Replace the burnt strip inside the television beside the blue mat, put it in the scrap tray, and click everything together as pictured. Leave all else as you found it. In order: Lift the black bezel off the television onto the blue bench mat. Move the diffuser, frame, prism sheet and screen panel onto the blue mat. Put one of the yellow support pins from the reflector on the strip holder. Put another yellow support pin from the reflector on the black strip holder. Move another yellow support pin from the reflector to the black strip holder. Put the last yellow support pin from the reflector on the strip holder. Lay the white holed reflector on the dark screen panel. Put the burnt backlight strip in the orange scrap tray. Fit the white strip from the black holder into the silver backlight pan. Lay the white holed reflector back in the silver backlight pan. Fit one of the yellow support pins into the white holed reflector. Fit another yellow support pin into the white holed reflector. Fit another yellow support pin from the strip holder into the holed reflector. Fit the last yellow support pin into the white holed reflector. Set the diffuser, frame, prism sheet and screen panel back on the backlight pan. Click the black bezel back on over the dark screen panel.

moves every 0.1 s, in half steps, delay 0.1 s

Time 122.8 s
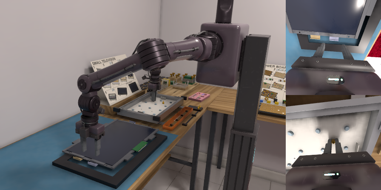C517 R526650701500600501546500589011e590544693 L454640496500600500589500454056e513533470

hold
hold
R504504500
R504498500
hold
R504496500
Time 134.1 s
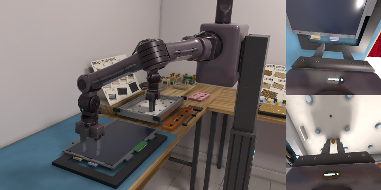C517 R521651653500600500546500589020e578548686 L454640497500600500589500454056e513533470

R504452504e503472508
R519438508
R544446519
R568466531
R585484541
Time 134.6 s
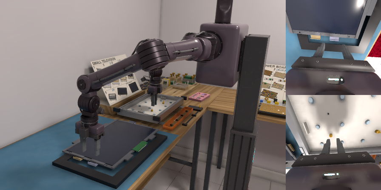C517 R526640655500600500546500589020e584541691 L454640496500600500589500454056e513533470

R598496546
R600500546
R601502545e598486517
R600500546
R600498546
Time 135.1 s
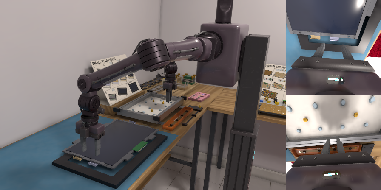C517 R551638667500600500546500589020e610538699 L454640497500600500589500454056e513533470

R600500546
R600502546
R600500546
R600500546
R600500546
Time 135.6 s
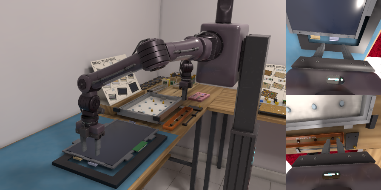C517 R578638679500600500546500589020e642535695 L454640497500600500589500454056e513533470

R598502546
R593504544e581490447
R578522536e552496460
R551552523e513500491
R527568511e481502514
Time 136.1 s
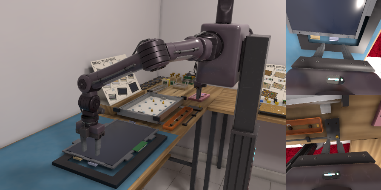C517 R602640691500600500546500589020e666532682 L454640497500600500589500454056e513534470

R511568505e467506526
R502552502
R502528498
R502510498
hold
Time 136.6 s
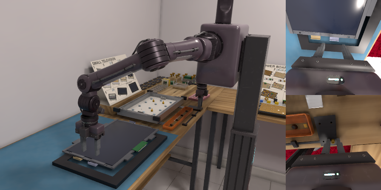C517 R606655693500600500546500589020e660534686 L454640497500600500589500454056e513534470

hold
hold
hold
hold
hold
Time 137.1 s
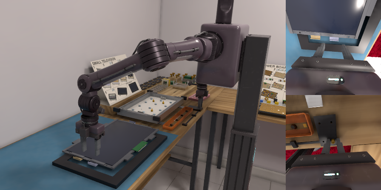C517 R606655693500600500546500589020e659534687 L454640497500600500589500454056e513534470

R500500498
hold
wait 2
R502500498500500500479
hold
R502498500
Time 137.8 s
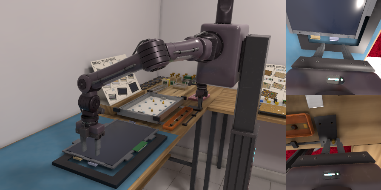C517 R605656693500600500546500589020e659534687 L454640497500600500589500454056e513534470

hold
hold
hold
R502486500
R502462500
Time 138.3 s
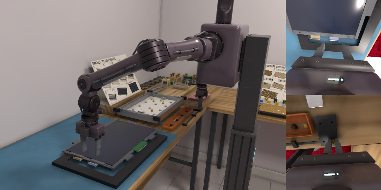C517 R606655693500600500546500589011e659534687 L454640497500600500589500454056e513534470

R496438498
R487426493
R464434488
R440458480
R417480475
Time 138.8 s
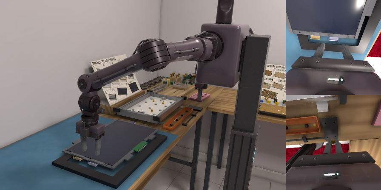C517 R602640691500600500546500589011e665532683 L454640497500600500589500454056e513534470

R402494472
R400500469
R400500467e390510546
R400498467e387504536
R398496469500500502500
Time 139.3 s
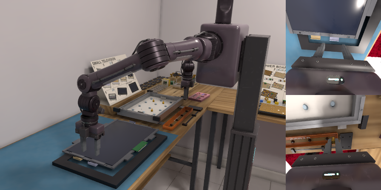C517 R576638683501600500546500589011e641536696 L454640497500600500589500454056e513534470

R402500466
R400500469
R398498469
R400498469
R402498468e393502479
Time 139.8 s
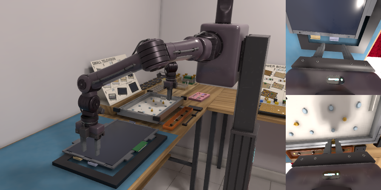C517 R547638675500600500546500589011e610538699 L454640497500600500589500454056e513534470

R402498468
R400498469
R400500469
R404504470
R415510473
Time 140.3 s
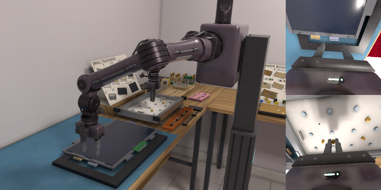C517 R519638666500600500546500589011e582540690 L454640497500600500589500454056e513534470

R438524481
R471540491
R494542499
R502526504e489506489
R504510502e491500493
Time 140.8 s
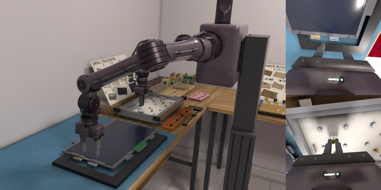C517 R505646661500600500546500589011e569545680 L454640497500600500589500454056e514534470

hold
R504500500
hold
hold
hold
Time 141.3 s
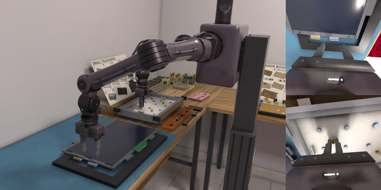C517 R505647661500600500546500589011e569545680 L454640497500600500589500454056e514534470

hold
R504498502
hold
R504498502
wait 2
R502504500
R502510500
R502512500
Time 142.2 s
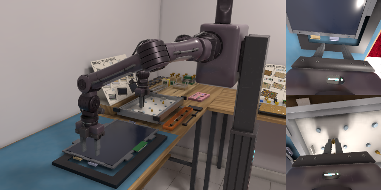C517 R505648661500600500546500589011e569545680 L454640497500600500589500454056e514534470

R502508502
hold
R504506502
R504510502
R504514502
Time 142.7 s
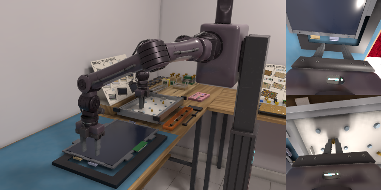C517 R505649661500600500546500589011e569546680 L454640497500600500589500454056e513534470

R504516502
R504516502
R504514502
hold
R504504502
R504500502
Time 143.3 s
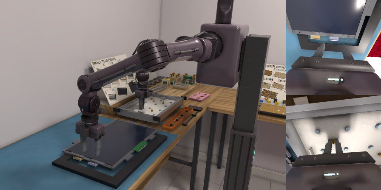C517 R505651661500600500546500589011e568547679 L454640496500600500589500454056e513534470

hold
R504498500
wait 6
R504496500500500500540
R504496500500500500540
R504496500500500500540
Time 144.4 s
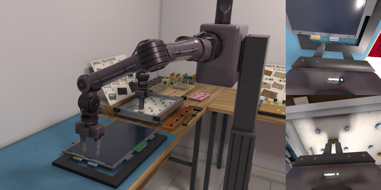C517 R505651661500600500546500589011e569547679 L454640497500600500589500454056e514534470

R504496500500500500540
R504496500500500500540
R504498500500500500536
hold
hold
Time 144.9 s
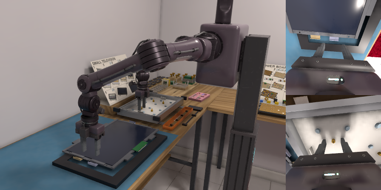C517 R505650661500600500546500589051e569547679 L454640496500600500589500454056e514534470

hold
hold
hold
hold
R502482500 L502494502
R502454500498498500500 L502490502
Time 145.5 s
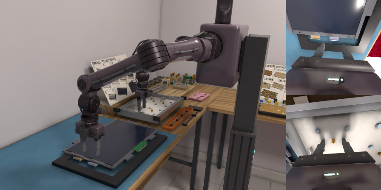C517 R505650661500600500546500589056e569547679 L454640497500600500589500454056e514534470

R499438494498492500500 L504486500
R498444484500486500500 L504486500
R497462474500478500500
R494484466500470500500e478482482
R492496463500464500500e476488479
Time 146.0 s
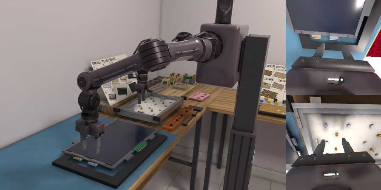C517 R504638657500600500534500594056e569541681 L454638497500600500589500454056e514533469

R492500461500464500500 L504498502
R492498461500464500500
R494496462500464500500
R494498462500464500500
R492500461500464500500
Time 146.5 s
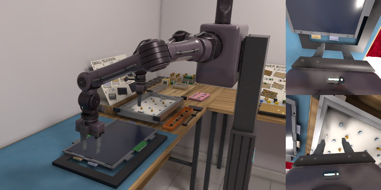C517 R501638646500600500500500600056e563539676 L454638497500600500589500454056e514533469

R492500461500464500500
R494498460500464502500
R494498460500464502500
R494498460500466500500 L504496502
R492498463500466500500e474490465
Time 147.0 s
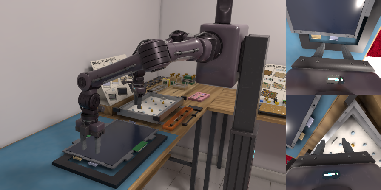C517 R498638635500600500466500594056e558538669 L454638497500600500589500454056e514533469

R492498463500464500500 L504498502
R492498461500464500500
R494500460498464500500
R494498460498464500500
R492498463500464502500
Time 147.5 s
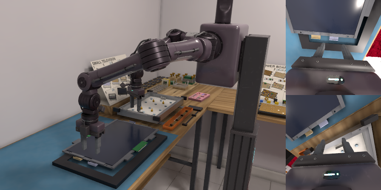C517 R495638624500600500436501577056e552536661 L454638497500600500589500454056e514533469

R492498461500464502500
R494498460500464500500
R494506464500468500500 L504506502
R495522470500472500500 L504520502
R498536480500480500500 L504534502
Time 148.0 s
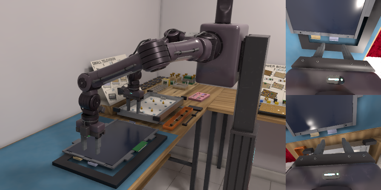C517 R493639614500600500415500552056e548535652 L454639497500600500589500454056e514533469

R501546490 L502544502
R502542498 L502540502
R502524500 L504524500
R504508502 L504508500
L504500500
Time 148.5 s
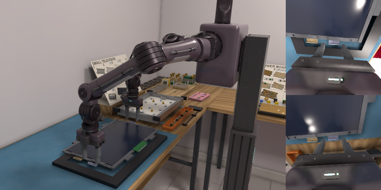C517 R492649611500600500412500547056e546541647 L454649497500600500589500454056e511536472

R504500502
hold
hold
hold
R504514500 L504514502
R504530500e496518478 L504530502
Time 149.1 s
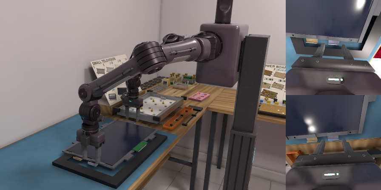C517 R492649612500600500412500547056e546542647 L454649497500600500589500454056e511536472

R504536502 L502534500
R502528502 L502528500
R504518502 L504518502
R504508502 L504506504
L504500500
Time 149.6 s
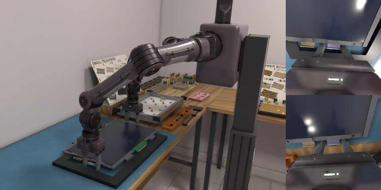C517 R492657612500600500412500547056e546546644 L455657497500600500589500454056e508538476

L502498500
hold
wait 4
L504496502
hold
hold
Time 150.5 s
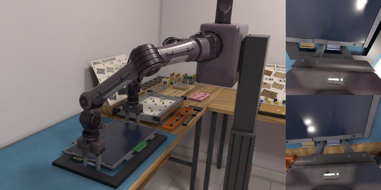C517 R492657612500600500412500547056e546547644 L455657497500600500589500454056e508539476

hold
R504500500500498500460 L502498500498500500460
R504500500500498500460 L502498500498500500460
R502498502500500500460 L504498502500500500460
R502498502
R504498500500500502460
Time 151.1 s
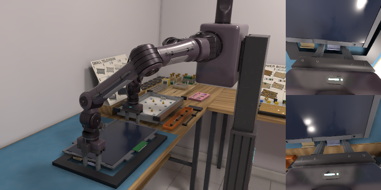C517 R492657612500600500411500546050e546547643 L455657497500600500589500454056e508539476

R504498500500500502460 L502496500500500500460
L502496500500500500490
L502496500500500500490
R502488502 L502486502500500500490
R502468502 L502466502
R502438502 L504438502
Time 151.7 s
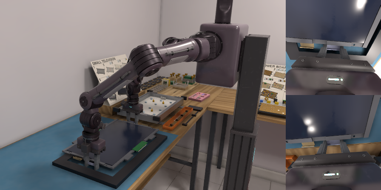C517 R492657611500600500412500547040e546546644 L455657497500600500588500453040e509538475

R504410502 L504412502
R510408515 L510406515
R518426536e512448541 L518422536
R527456561 L529452561
R535480583 L535480583
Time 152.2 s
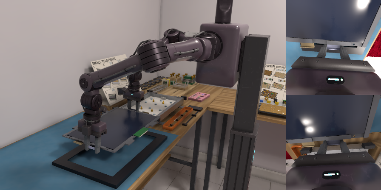C517 R494638615500600501411499547040e548534653 L456638500500600499588500453040e514533469

R543494596 L541494596
R543498598 L543496598
R543496598e542486556 L545494598e482502520
R545494596e544484550 L545496596e464502540
R545494596e545488547 L543494596e457498549
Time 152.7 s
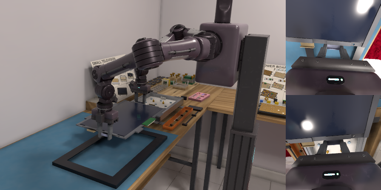C517 R503636640499600500411499546040e560529673 L466636525500600499589500454040e509534474

R543496598500500498500e545490541 L543496598e458500557
R543498598e544492537 L543498598e458504559
R543498598e544494533 L543496598e461506563
R543496598 L543494596e464508572
R543496598e548510531 L543496596e466508574
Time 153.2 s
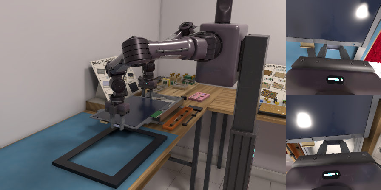C517 R514636666499600499411500546040e575526686 L477636552501600499589499454040e499534489

R543496598 L543496596e470508580
R545498596 L543496596e474506589
R543496598e538512518 L541496598
R543496596e536516516 L541496596
R543496596e527512511 L543496596
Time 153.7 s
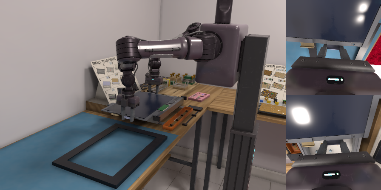C517 R525636693499600499411500545040e590527694 L488636578501600499589499455040e491536512

R543496596e521514508 L543496596
R542496594e515514506 L540496594
R540494594e504512504 L540496594
R540496592e498520500 L540500590
R538502586 L538504586
